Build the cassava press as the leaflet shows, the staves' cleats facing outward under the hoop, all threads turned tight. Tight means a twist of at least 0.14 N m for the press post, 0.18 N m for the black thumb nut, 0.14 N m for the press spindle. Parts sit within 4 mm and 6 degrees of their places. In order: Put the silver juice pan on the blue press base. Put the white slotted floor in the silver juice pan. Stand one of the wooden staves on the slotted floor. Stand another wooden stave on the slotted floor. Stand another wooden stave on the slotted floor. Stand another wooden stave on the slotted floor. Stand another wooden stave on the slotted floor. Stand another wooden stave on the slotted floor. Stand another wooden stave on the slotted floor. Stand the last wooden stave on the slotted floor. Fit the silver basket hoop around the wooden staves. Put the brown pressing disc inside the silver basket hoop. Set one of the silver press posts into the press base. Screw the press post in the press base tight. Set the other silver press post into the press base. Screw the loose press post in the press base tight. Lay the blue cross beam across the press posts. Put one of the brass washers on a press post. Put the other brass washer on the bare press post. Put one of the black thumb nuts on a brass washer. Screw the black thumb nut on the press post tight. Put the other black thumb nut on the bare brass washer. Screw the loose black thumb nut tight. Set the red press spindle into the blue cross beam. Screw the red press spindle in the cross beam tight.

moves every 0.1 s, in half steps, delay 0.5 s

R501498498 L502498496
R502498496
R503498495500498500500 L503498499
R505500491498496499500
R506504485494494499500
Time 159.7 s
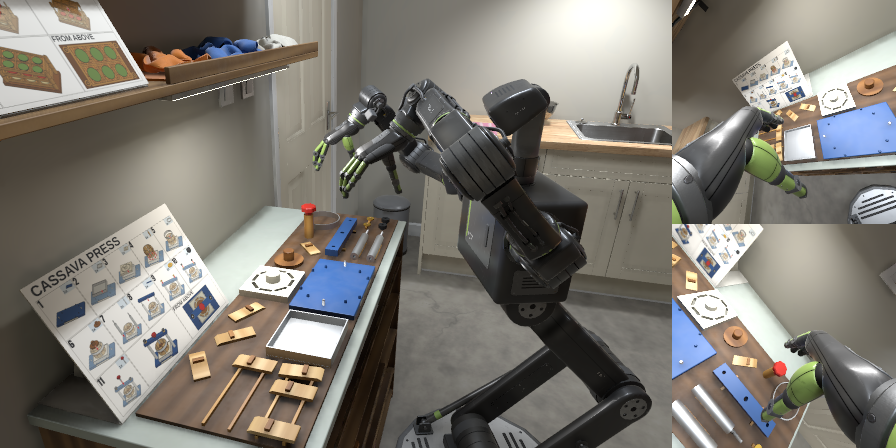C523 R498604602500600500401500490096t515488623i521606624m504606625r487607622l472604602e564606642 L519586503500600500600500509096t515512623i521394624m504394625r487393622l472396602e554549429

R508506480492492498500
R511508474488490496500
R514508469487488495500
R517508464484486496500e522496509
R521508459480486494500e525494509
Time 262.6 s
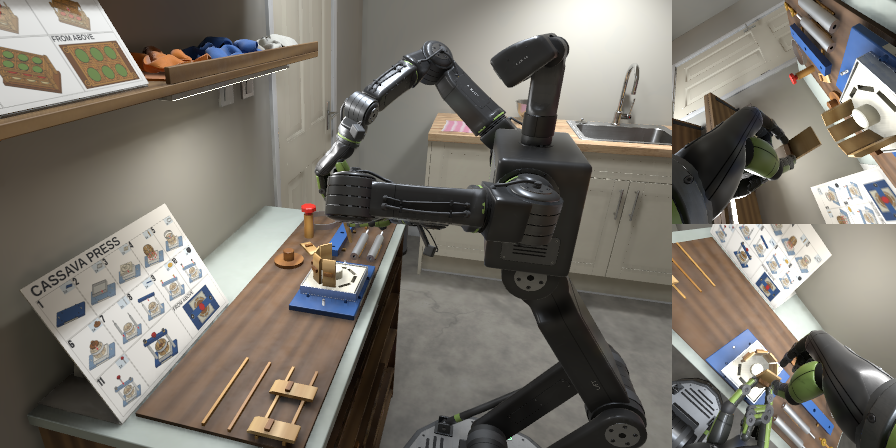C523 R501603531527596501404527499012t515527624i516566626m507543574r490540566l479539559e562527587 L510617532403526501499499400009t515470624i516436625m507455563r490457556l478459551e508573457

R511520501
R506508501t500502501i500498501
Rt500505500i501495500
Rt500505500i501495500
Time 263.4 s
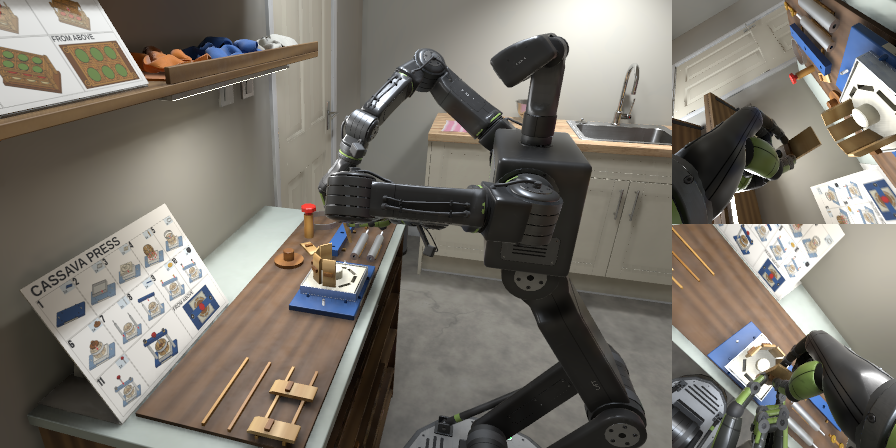C523 R504614531530595500405530502004t515533625i516559626m507543574r490540567l479539560e558532588 L510617532403526501499499400009t515470624i516436625m507455563r490457556l478459551e508573457

Rt501512495i502489495l501500497
Rt501511496m500500497r500500497
Rt501512496i502489496m500500497r500500497l501501498 Lt501493498i501506498
Rm500500497r500500497l501501498 Lt500499500i500501500
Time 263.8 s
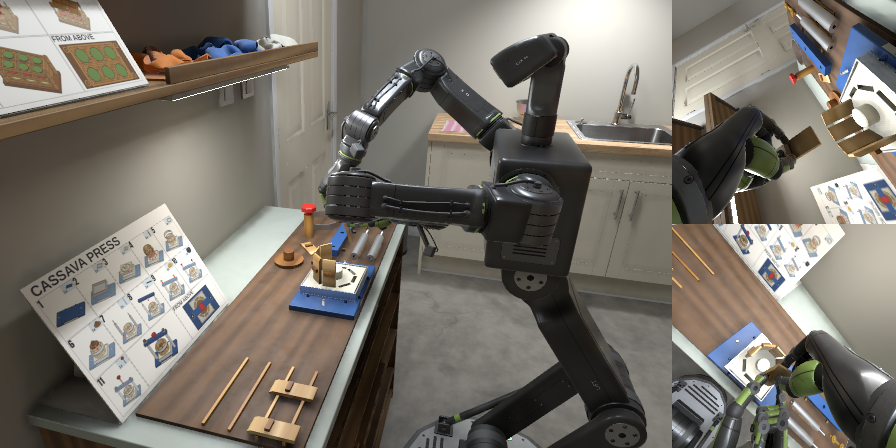C523 R504614531530595500405530502000t515536625i516556626m507543574r490540567l479539560e558532588 L510617532403526501499499400009t515470624i516436625m507455563r490457556l478459551e508573457

Rm500500497r500500497l500500498 Lt500502500i500498500
Rm500500497r500500497l500500498 Lt500504500i500496500
L512496499
Rt501511497i502488496m500500497r500501497l500501498 L535490498t500503500m500500501
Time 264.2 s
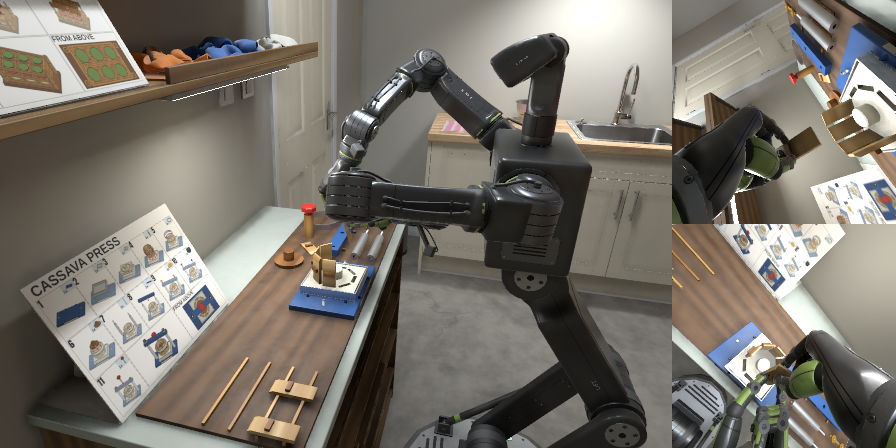C523 R504614531530595500405530502000t515537624i516555625m507543571r490540564l479539557e558532588 L510617532403526501499499400009t515470624i516436625m507455563r490457556l478459551e508573457

R502500501500494500500 L548488491502494496500t500507500i500493500m500501505r500501502l500501501
R504506505497480501500 L537494472505482487500m500502507r500502506l500502505e503522524
R506514510496466500500m500501498r500501499l500501498 L513502450509468478500m499502508r500502504l500501504e497528496
R506522514493452501500 L488512433512458468500m499500506r500503504l501501506e499536463
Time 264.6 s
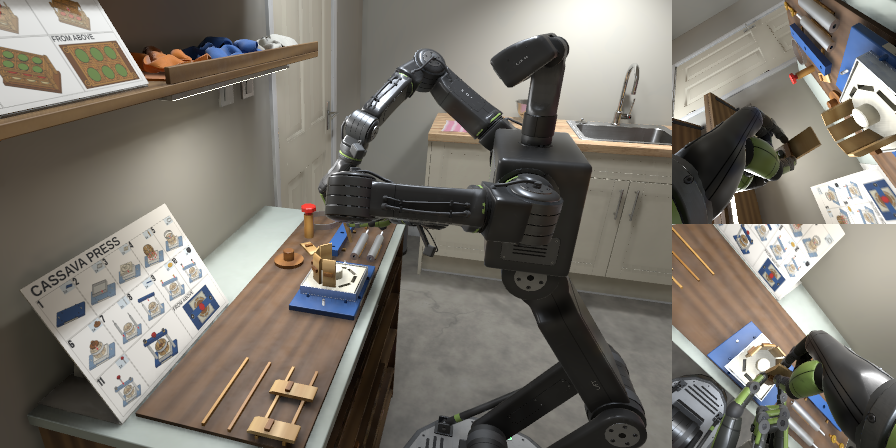C523 R504614531530595500405530502000t515537624i516555625m507544567r490540560l479540554e558532588 L510617532403526500499499400014t515473624i516433625m507455563r490457556l478459551e508573457

R505526516492444503500 L470518423514452465500m500499504r500501505e498540436
R507528517493442505500m500501499r499501499 L466520419514450465500l501501504e502540424
R509524518493440510500 L466516419516448465500i499500500l500500502e504530419
R510524519493442514500 L468518420518448471500m500500501r500500502e510526421
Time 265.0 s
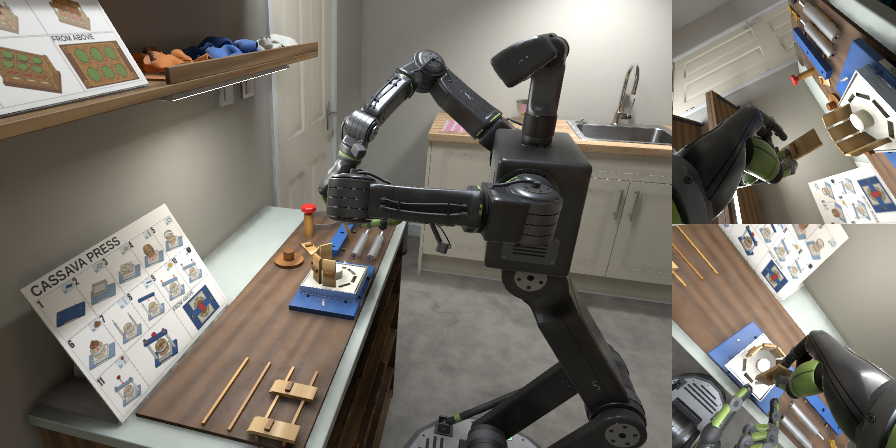C523 R504614531530595501405530495000t515537624i517555626m507544565r490541557l479541552e558533590 L517616529405530496505501400022t515479624i516427625m507456567r490458558l478460552e508576462

R510526519492444519500 L464520418519446476500r500500501e515512424
R510526519492444523500 L466522419522444484500e513492428
R512526520493444526500 L465522416524442488500e518484428
R511526522496448529500 L465520416523442492500e521488430
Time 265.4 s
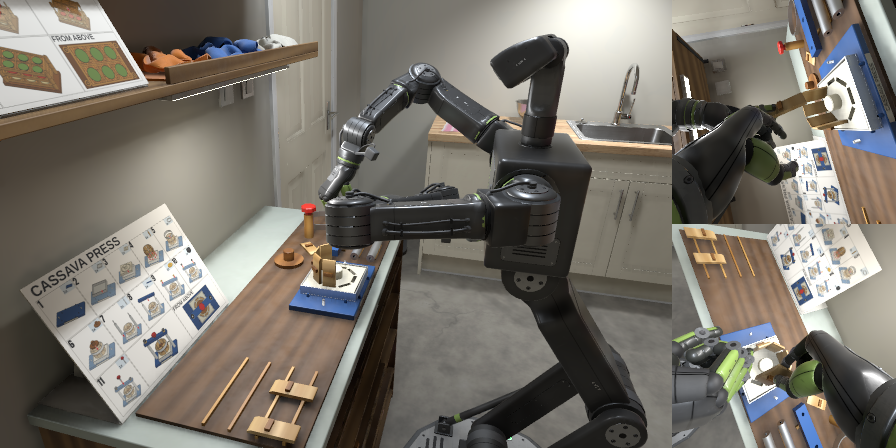C523 R505621536526596508416526453000t515537624i517555626m507545563r490542556l478542551e558545603 L511621510425557467543505410025t515481624i516426625m507456573r490460565l479461559e508585446

R512528520497452532500 L465520416523442492500e525478432
R510530519497456532500 L465522416522442493500e525466439
R510532516498464526500 L466522414523440494500e530470439
R506530510500480513500 L468520415523440494500e535490437
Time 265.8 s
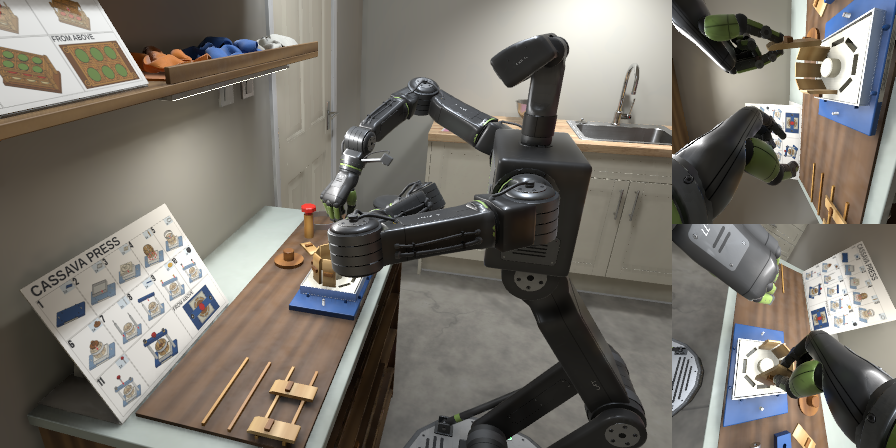C523 R506626539510599509437514424000t515537624i517555626m507545563r490542556l478542551e561554612 L505626494449572454572507431025t515481624i515425625m507456574r490460566l478461559e510586433

R503524504500492504500 L466520414523442499500e539502439
R501518498 L467524413522442500500
R501510498 L468524411522442505500
R503502499t502512496r500501500 L470522412520440508500
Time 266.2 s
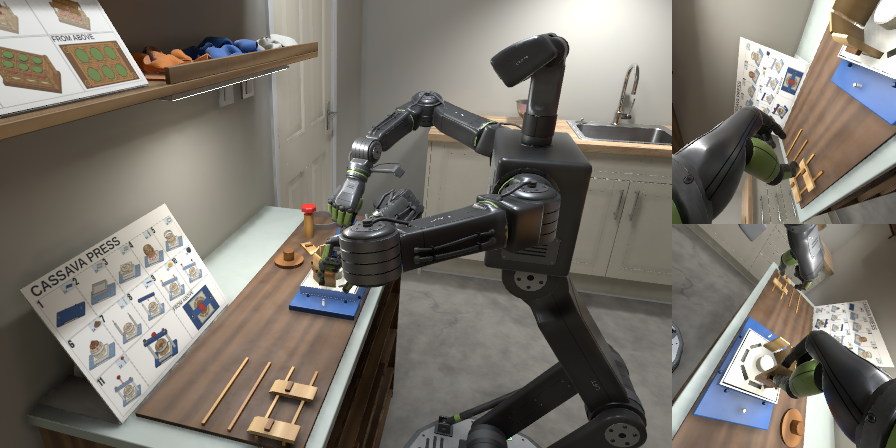C523 R507632543485599505467500406000t515537624i517555626m507545563r490542556l478542551e567564621 L498632476476583451595510470025t515481624i515425625m507456574r490460566l478461559e516581418

L470522412519440512500
L471522413519442512500
L471522413519442512500
R502500501 L471522413519440512500e526498477
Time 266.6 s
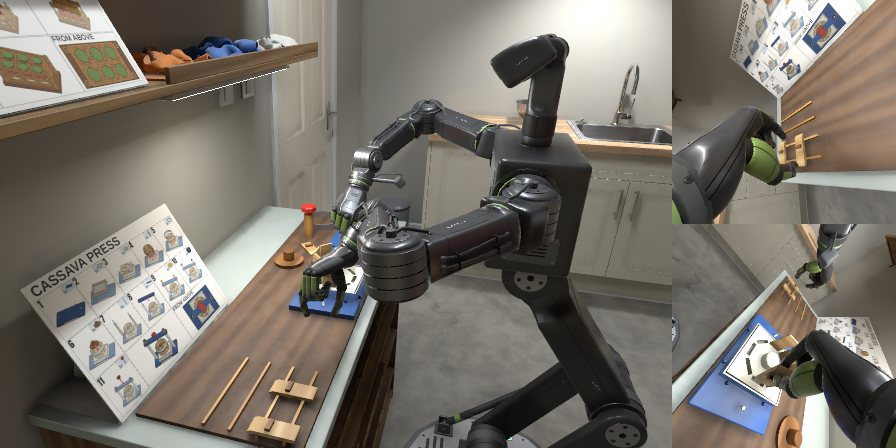C523 R507638545478598502476497403000t515537624i517555626m507545563r490542556l478542551e568569623 L492637458498592460598509515025t515481624i515425625m507456574r490460566l478461559e524581405

L470522414518440514500
L472520415518442514500
L477518424517448511500
L484514444511462508500
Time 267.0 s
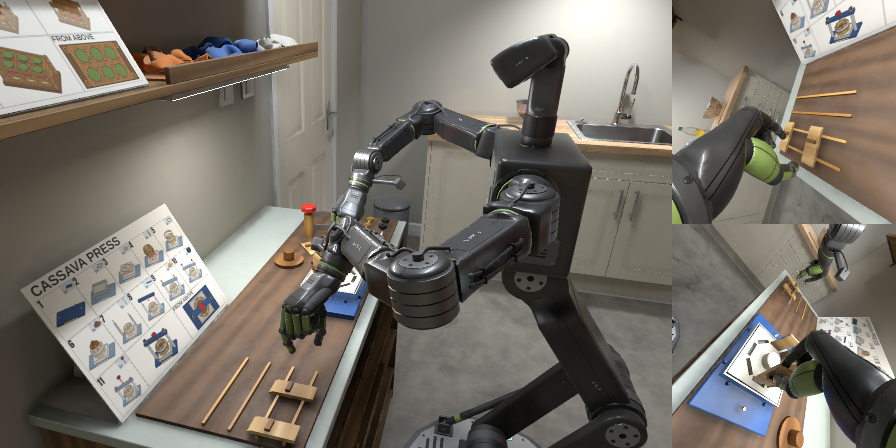C523 R507638544479598503476497403000t515537624i517555626m507545563r490543556l478542551e568570623 L485643439506597476581509558025t515481624i515425625m507456574r490460566l478461559e533584395

L491508466506476505500
L497502485503488504500
L499498493502494501500
hold
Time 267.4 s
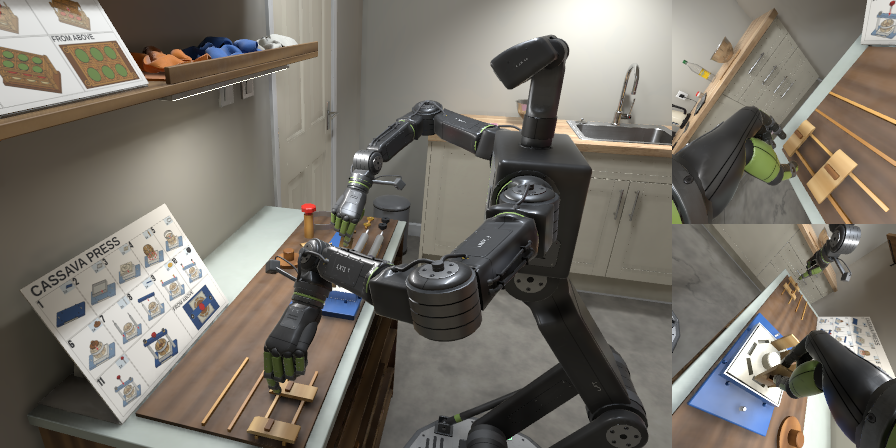C523 R507639544479598503476497403000t515537624i517555626m507545563r490543556l478542551e568570623 L477649418503600494543504590025t515481624i515425625m507456574r490460566l478461559e540585390

L501498498
L502498501499500502500
hold
hold
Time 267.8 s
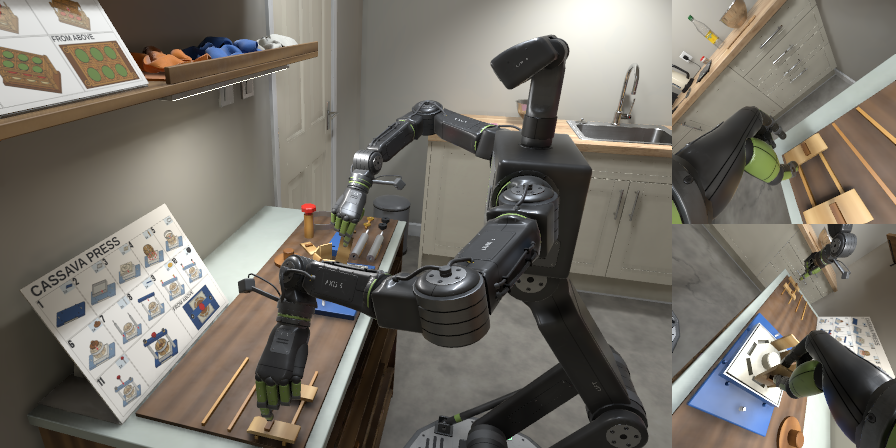C523 R507639544479598503476497403000t515537624i517555626m507545563r490543556l478542551e568570623 L475651412501600500528500596025t515481624i515425625m507456574r490460566l478461559e540585389

hold
R501498503498506504500
R501500503495512504500
R501502503496510503500t503511496
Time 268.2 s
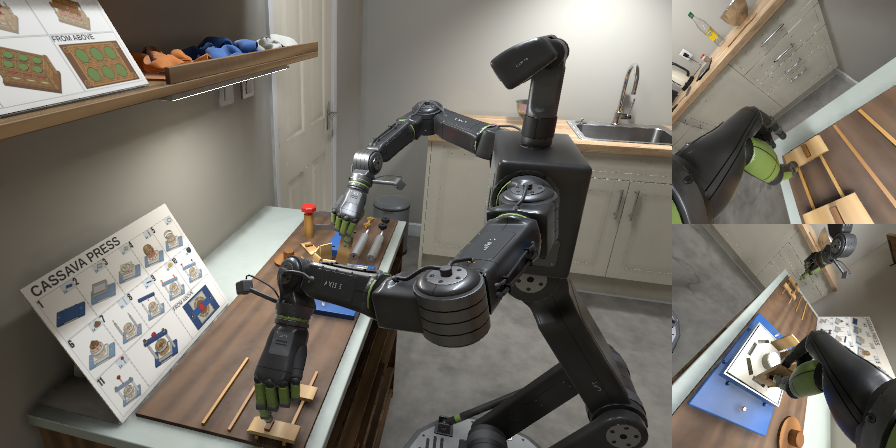C523 R507639544479598503476497403000t515537624i517555626m507545563r490543556l478542551e568570623 L475651411500600500527500596025t515481624i515425625m507456574r490460566l478461559e540585389

R503504504
R502506501
R502510501e495498497
R504510500
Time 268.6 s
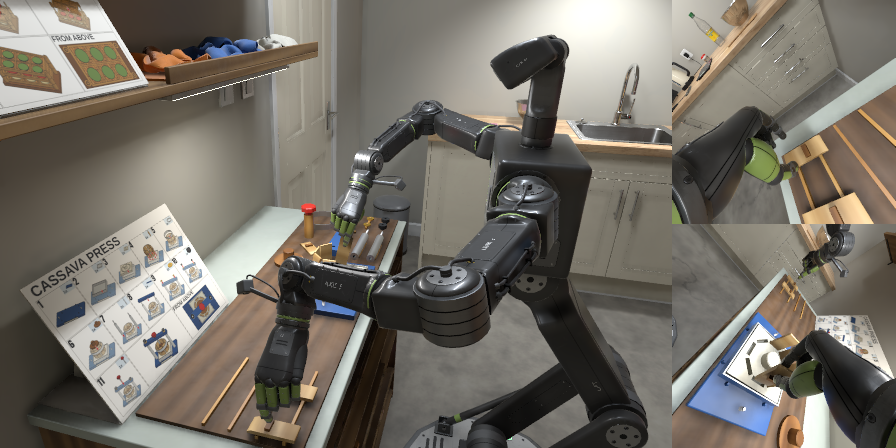C523 R507639544477597502473496404000t515537624i517555626m507545563r490543556l478542551e568570623 L475651411500600500527500596025t515481624i515425625m507456574r490460566l478461559e540585389

R507504499
R507504499
R499500502498502495500
R493502505498502487500
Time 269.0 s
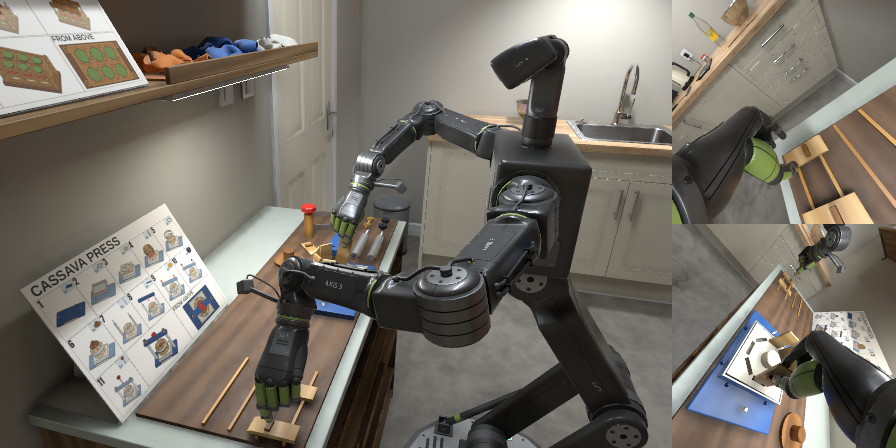C523 R507640545477597502470495405000t516537624i517555626m507545563r490543556l478542551e568570623 L475651412500600500527500596025t515481624i515425625m507456574r490460566l478461559e540585389

R488502505497500485500
R489502503495500484500
R491502504496500486500
R492504507496500486500
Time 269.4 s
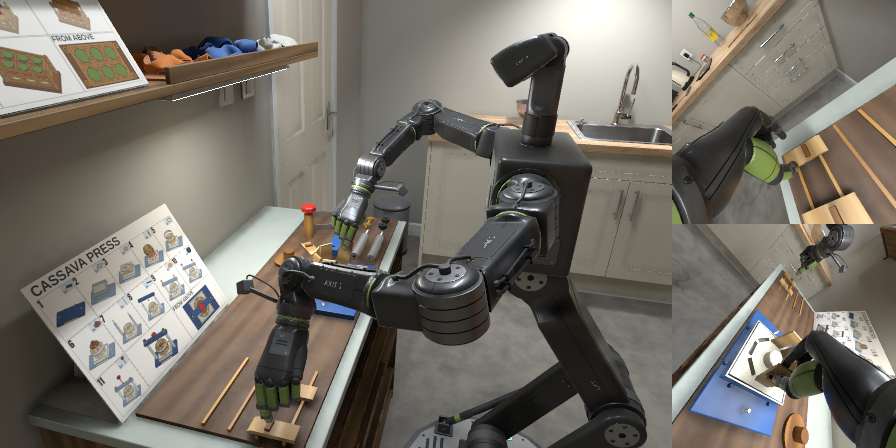C523 R507642544477597502470495405000t516537624i517555626m507545563r490543556l478542551e568570623 L475651412500600500527500596025t515481624i515425625m507456574r490460566l478461559e540584389

R490504506496500486500
R492504503498500487500
R496506500
R500508500504500497500
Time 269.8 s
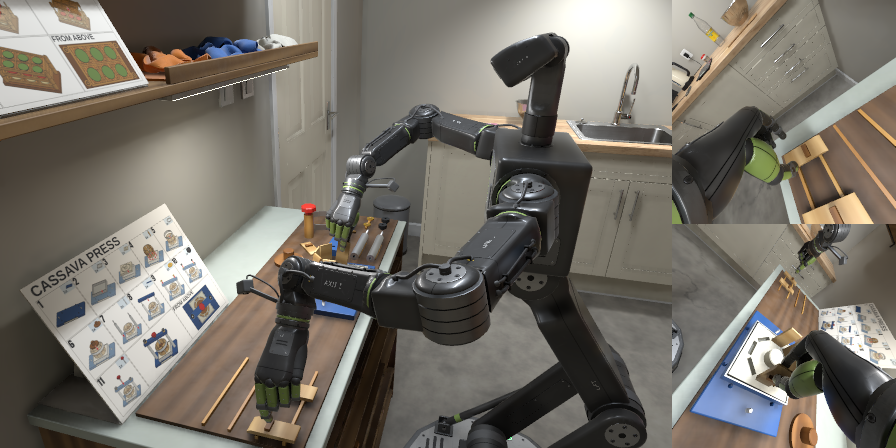C523 R505643545489599499469496405000t516537624i517555626m507545563r490543556l478542551e566573622 L475651411500600500527500596025t515481624i515425625m507456574r490460566l478461559e540584389

R503506499e489490490
R502500501e496490495
Re500500500
L502496501
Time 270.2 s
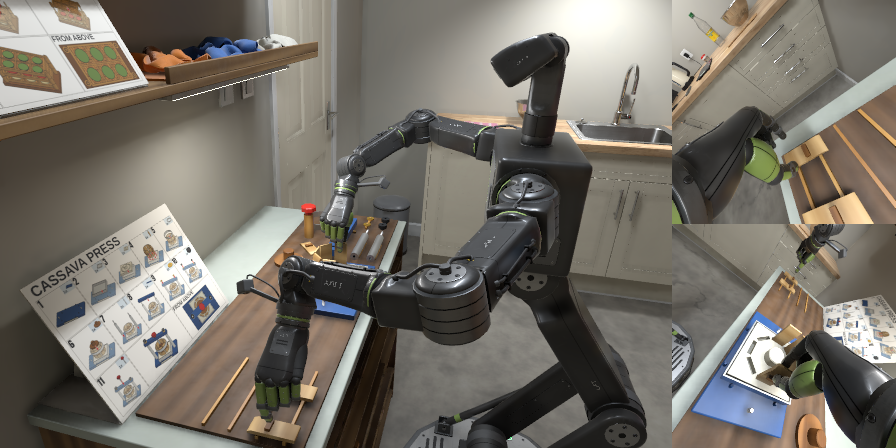C523 R503644545498600497469497405000t516537624i517555626m507545563r490543556l478542551e563576620 L475651412500600500527500596025t515481624i515425625m507456574r490460566l478461559e540584389

Rt501510497i501490496
Rt501504499i501495499 L502512501
Rt500499500i500501500 L502532501
Rt500497500i500503500 L501544503
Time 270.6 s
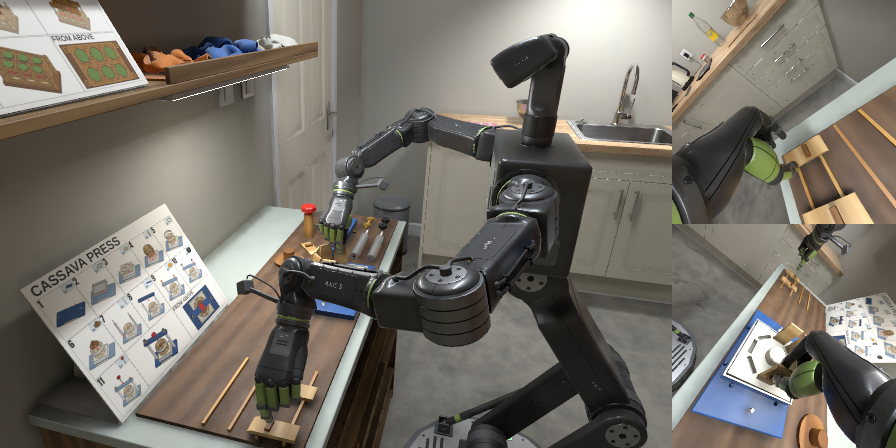C523 R503645545499600499469498405000t516537624i517555626m507545563r490543556l478542551e562575618 L475651411500600500527500596025t515481624i515425625m507456574r490460566l478461559e540585389

Rt500496500i499504500 L501542503
Rt500493500i499509500m500500502r500498502l500499501 L503534504
Rt500498500i500504500m500498507r500499504l501498505 L504526502t500498500i500502500
R504484500t499495500i499507500m500499504l500499504 L503516499t500496500i500505500
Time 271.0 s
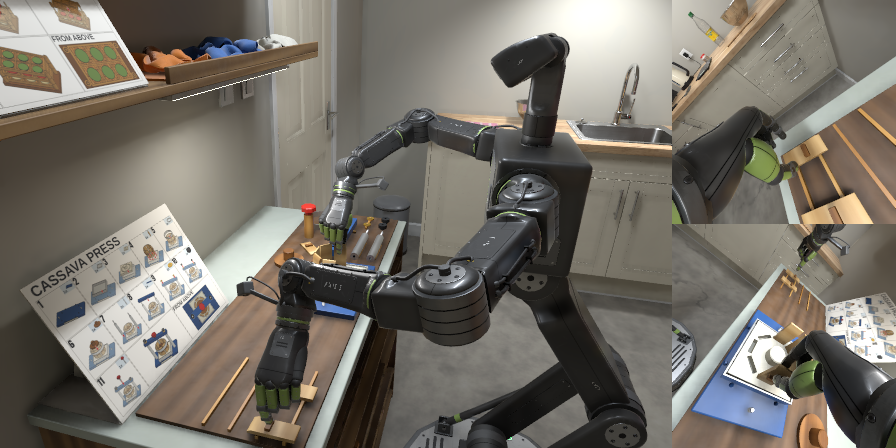C523 R503645545499600499469498405000t516536624i516555626m507545563r490543556l478542551e562575619 L475653411500600500527500596025t515481624i515425625m507456574r490460566l478461559e540585389

R504464500m499499506r500499507l500500505 L503508499t500496500
R502452501m499501504r500499505l500499504 Lt500496500i500504500
R502452501t500499500r500499504l501499504 Lt500497500i500505500
R502466501m500500502r500500502 Lt500501500i501500500
